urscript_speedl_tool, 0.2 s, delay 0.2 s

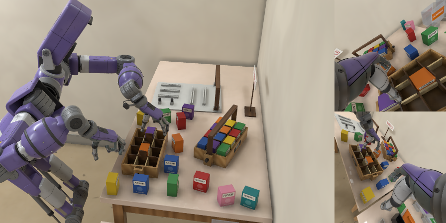R -219 842 1057, 0 100 0, 91 0 42, 75, tips 15 2 124, 24 91 125, 7 92 125, -10 41 66. L -61 944 1351, 0 100 0, -98 0 19, 92, tips 15 7 124, 24 -99 126, 6 -100 126, -10 -40 65. Base. Camera 1064, 0 53 85, 100 0 0

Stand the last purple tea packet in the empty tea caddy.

speedl(in_tool([0.000, 0.000, 0.000, 0.00, 0.00, 0.00]), a=5) # right
rq_move(57) # right
set_thumb([0.000, 0.000, 0.000]) # right
set_index([0.000, 0.000, 0.000]) # right
set_middle([0.000, 0.000, 0.000]) # right
set_ring([0.000, 0.000, 0.000]) # right
speedl(in_tool([-0.233, -0.071, -0.007, 0.01, 0.00, 0.08]), a=5) # left
rq_move(10) # left
set_thumb([0.000, -0.005, -0.001]) # left
set_index([0.000, 0.000, 0.000]) # left
set_middle([0.000, 0.000, 0.000]) # left
set_ring([0.000, 0.000, 0.000]) # left
set_base([0.000, 0.000, 0.00])
